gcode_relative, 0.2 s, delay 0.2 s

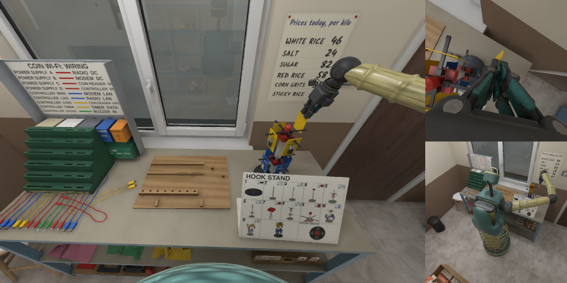R 817 -446 401, 35 8 -93, 21 -98 -1, 1. Base. Camera 136 0 772, 78 1 -63, 1 -100 0

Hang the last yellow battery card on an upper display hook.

G91 G1 X-16.5 Y-2.7 Z-18.1 A0.0 B0.0 C0.0 S0.0
